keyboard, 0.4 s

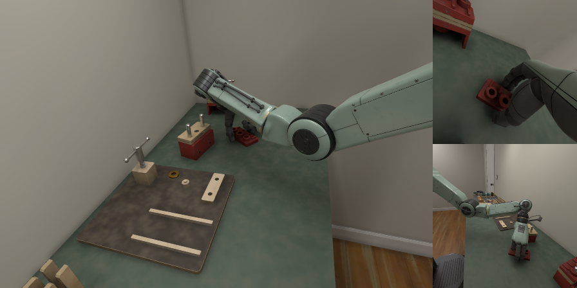R 52 462 777, 2 100 1, 84 -2 54, 68, tips 19 13 149, 31 100 150, 9 99 150, -13 48 79. Base. Camera 1302, -5 54 84, 100 9 0

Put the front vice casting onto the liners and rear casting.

> f1 x9 thumb 0 3 0 index 0 -5 0 middle 0 -5 0
